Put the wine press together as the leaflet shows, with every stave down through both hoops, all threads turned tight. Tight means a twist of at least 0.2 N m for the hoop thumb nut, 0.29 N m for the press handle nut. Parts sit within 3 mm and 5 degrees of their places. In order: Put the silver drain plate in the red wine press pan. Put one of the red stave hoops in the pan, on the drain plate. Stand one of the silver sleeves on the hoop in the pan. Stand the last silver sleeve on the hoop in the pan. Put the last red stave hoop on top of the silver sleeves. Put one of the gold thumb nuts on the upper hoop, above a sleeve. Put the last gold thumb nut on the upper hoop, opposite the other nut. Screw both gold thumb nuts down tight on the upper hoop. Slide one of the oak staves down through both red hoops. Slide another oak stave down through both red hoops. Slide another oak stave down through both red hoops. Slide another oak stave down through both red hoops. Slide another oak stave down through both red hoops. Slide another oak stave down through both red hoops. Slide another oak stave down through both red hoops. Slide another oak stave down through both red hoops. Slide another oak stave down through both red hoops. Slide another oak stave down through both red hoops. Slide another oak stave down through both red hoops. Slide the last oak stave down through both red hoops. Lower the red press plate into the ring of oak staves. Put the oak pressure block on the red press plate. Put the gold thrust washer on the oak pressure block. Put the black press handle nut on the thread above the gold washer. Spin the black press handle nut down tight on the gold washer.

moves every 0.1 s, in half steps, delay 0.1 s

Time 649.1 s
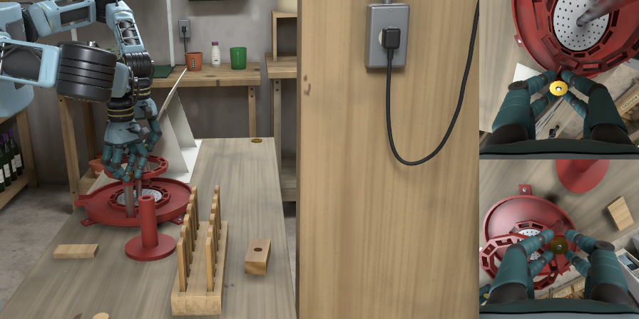C519 R429615560500600500434500425013t519486631i519515631m481515631r481485631e432542485 L430615613500600500408500460003t518509631i519490631m481488632r481513631e400523673

Rt500505500i500495500m500495500r500505500 Lt500499500i500501500m500503499r500499500
R498500499500506500500t500505500i500495500m500495500r500505500 L498500499501506498500t500497498i500506497m500509497r500493497
R498500499500536500500t500505500i500495500m500495500r500505500e501500504 L498500499501540498500t500495497i500509495m500512496r500489496
R498500499500570500500t500505500i500495500m500495500r500505500 L498500499500578500500
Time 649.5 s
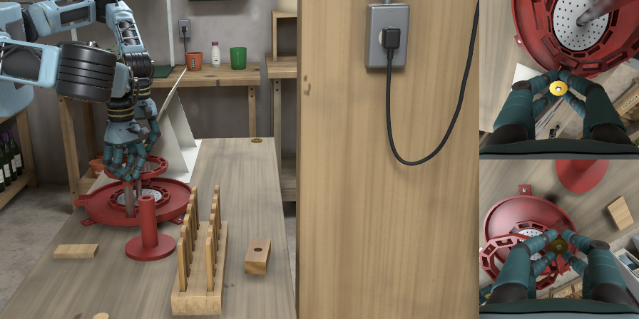C519 R429615560500600500432500427002t519492631i519510631m481510631r481490631e432542485 L430615613500600500407500462000t518507631i519493631m481489631r481511630e400523673

R498498499500594500500t500501500i500497500m500499500r500501500 L498498499500604500500t500494498i500509496m500511496r500491497
R498500499500602500500t500505497i500492496m500491496r500507496 L498498499500614500500t500493497i500511495m500512495r500490496
R498500499500602500500t499510494i500485492m500483491r500515492 L497498497500616500500t500492496i500513494m500513494r500488495e500496500
R498500499500604500500t499515492i500479488m500477487r500521488 L497498497500616500500t500491495i500515492m500514493r500486493
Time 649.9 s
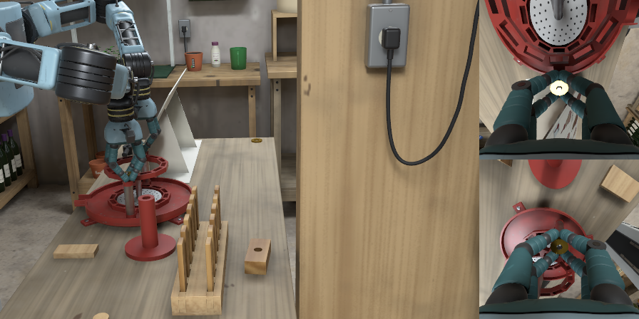C519 R429615560500600500403500474000t519494631i519507631m481508631r481493631e431544485 L430615613500600500403500524000t519505630i519494630m481493630r481509630e400524674

R498498499500604500500m500479489r500519490e499506497 L497498497500616500500t500489495i500517491m500516492r500484492
R498496499500598500500m500483490 L497498497500608500500t500489495i500518491m500515492r500484492
R498496499500568500500t499504497i500490494m500490494r500508495 L496498499500576500500t500495497i500511494m500508496r500492496
Rt499493501i500503499m500504499r500495500 Lt499505500i500498499m500493501r500504501
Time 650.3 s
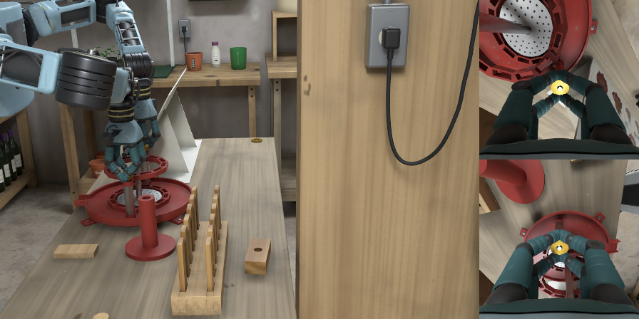C519 R429615560500600500406500535000t519498629i519504630m481504630r481498629e431545485 L430615613500600500440500580000t519505630i519494630m481498628r481505628e400524674

Rt499485502i500513501m500513501r500486502 Lt499512501i500489501m500485503r500512503
Rt499484503i500515502m500515502r500484503 Lt499513501i500489501m500483503r500514503
Rt499486502i500515502m500515502r500484502 L496498499t499512501i500488501m500484502r500514502
Rt500494500i500511501 Lt500506500i500494500m500492501r500511501
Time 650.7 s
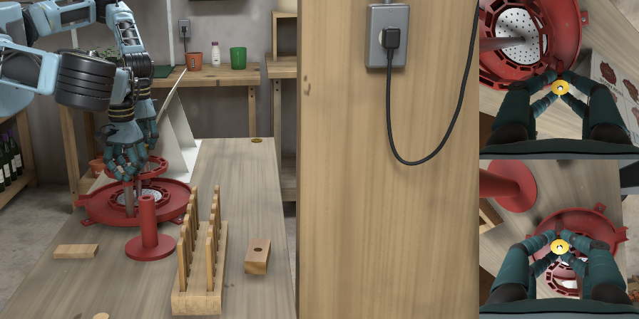C519 R429615560500600500410500543014t518484631i519514631m481514630r481486631e431545485 L430615613500600500448500585014t519516631i519485631m481485631r481515631e400524674

Rt500499500i500503500m500503500r500497500 Lt500501500i500498500m500498500r500503500
R498500499500494500500t500495500i500505500m500506500r500494500 L498500499500494500500t500505500i500494500m500495500r500505500
R498500499500464500500t500491500i500508500m500509500r500491500 L498500499500460500500
R498500499500432500500 L498500499500422500500m500496500r500503500e504498495
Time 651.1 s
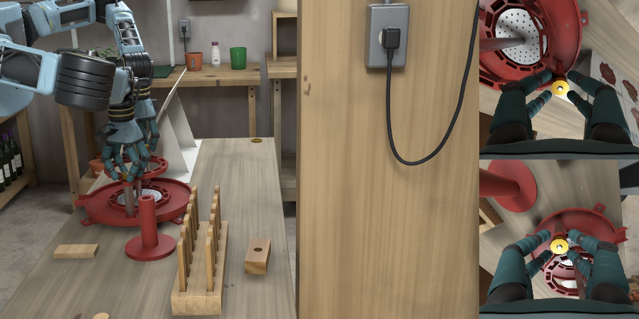C519 R429615560500600500409500540027t518478631i519522631m481522631r481478631e431545485 L430615613500600500445500584025t518521631i519480631m481479631r481522631e400524674

R498500499501408498500 L498498499500396500500
R498498499501398498500t500505500i500495500m500495500r500505500 L498498499500388500500t500495500i500505500m500505500r500495500
R498498499501396498500t500505500i500495500m500495500r500505500 L498498499500386500500t500495500i500505500e501500498
R498498499500396500500t500505500i500495500 L497500501500384500500r500495500
